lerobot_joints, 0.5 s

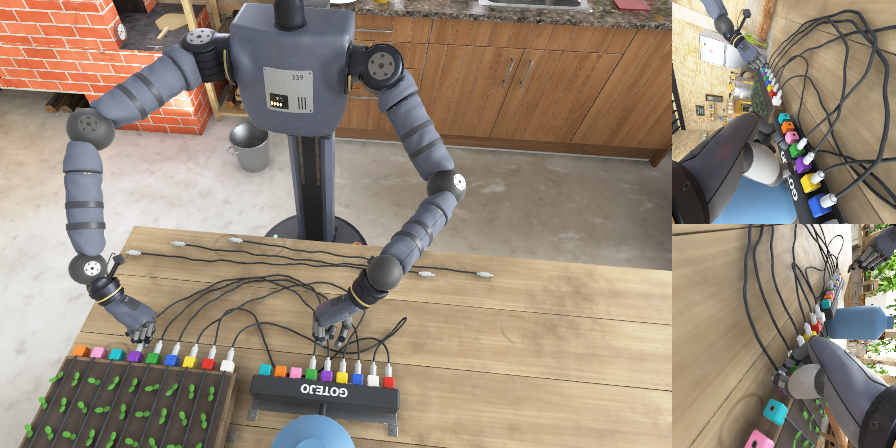R joints 84 36 -128 55 -18 32 49, 681 -283 47, 53 -11 -84, -7 98 -17, 0, tips 25 45 123, 16 63 128, 6 45 63, -10 42 56, -22 42 51. L joints 43 39 -45 84 -104 52 104, 636 183 110, 53 2 -85, -5 100 -1, 10, tips 15 -29 124, 15 -65 125, 6 -44 74, -10 -41 66, -22 -40 59. Torso joints 750. Base. Camera 971 241 990, -61 -8 -79, -14 99 1
{"right_j1.pos": 84.5, "right_j2.pos": 35.8, "right_j3.pos": -128.0, "right_j4.pos": 55.3, "right_j5.pos": -18.1, "right_j6.pos": 31.6, "right_j7.pos": 48.6, "right_grip.pos": 0, "right_thumb_x.pos": 25.4, "right_thumb_y.pos": 44.8, "right_thumb_z.pos": 123.2, "right_index_x.pos": 16.2, "right_index_y.pos": 63.4, "right_index_z.pos": 127.7, "right_middle_x.pos": 6.5, "right_middle_y.pos": 44.7, "right_middle_z.pos": 63.2, "right_ring_x.pos": -9.6, "right_ring_y.pos": 42.1, "right_ring_z.pos": 56.0, "right_little_x.pos": -21.9, "right_little_y.pos": 41.9, "right_little_z.pos": 50.8, "left_j1.pos": 42.8, "left_j2.pos": 38.6, "left_j3.pos": -44.9, "left_j4.pos": 83.9, "left_j5.pos": -104.4, "left_j6.pos": 52.4, "left_j7.pos": 104.2, "left_grip.pos": 10, "left_thumb_x.pos": 15.1, "left_thumb_y.pos": -29.1, "left_thumb_z.pos": 124.4, "left_index_x.pos": 15.1, "left_index_y.pos": -64.7, "left_index_z.pos": 125.3, "left_middle_x.pos": 6.3, "left_middle_y.pos": -43.5, "left_middle_z.pos": 73.9, "left_ring_x.pos": -9.6, "left_ring_y.pos": -40.5, "left_ring_z.pos": 66.0, "left_little_x.pos": -21.7, "left_little_y.pos": -39.6, "left_little_z.pos": 59.1, "t1.pos": 750.1, "forward.pos": 0.0, "left.pos": 0.0, "turn_left.pos": 0.0}

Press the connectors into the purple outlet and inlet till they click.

{"right_j1.pos": 84.4, "right_j2.pos": 35.7, "right_j3.pos": -127.8, "right_j4.pos": 55.0, "right_j5.pos": -18.0, "right_j6.pos": 31.6, "right_j7.pos": 48.4, "right_grip.pos": 1, "right_thumb_x.pos": 16.8, "right_thumb_y.pos": 55.2, "right_thumb_z.pos": 119.2, "right_index_x.pos": 18.7, "right_index_y.pos": 40.7, "right_index_z.pos": 120.5, "right_middle_x.pos": 6.5, "right_middle_y.pos": 44.8, "right_middle_z.pos": 63.2, "right_ring_x.pos": -9.8, "right_ring_y.pos": 41.9, "right_ring_z.pos": 56.3, "right_little_x.pos": -21.6, "right_little_y.pos": 41.9, "right_little_z.pos": 50.7, "left_j1.pos": 43.3, "left_j2.pos": 38.8, "left_j3.pos": -44.7, "left_j4.pos": 84.5, "left_j5.pos": -104.2, "left_j6.pos": 53.0, "left_j7.pos": 104.6, "left_grip.pos": 10, "left_thumb_x.pos": 15.2, "left_thumb_y.pos": -28.4, "left_thumb_z.pos": 124.4, "left_index_x.pos": 15.2, "left_index_y.pos": -64.9, "left_index_z.pos": 125.7, "left_middle_x.pos": 6.2, "left_middle_y.pos": -43.7, "left_middle_z.pos": 73.6, "left_ring_x.pos": -9.6, "left_ring_y.pos": -40.6, "left_ring_z.pos": 65.6, "left_little_x.pos": -21.4, "left_little_y.pos": -39.7, "left_little_z.pos": 58.4, "t1.pos": 750.2, "forward.pos": 0.0, "left.pos": 0.0, "turn_left.pos": 0.0}
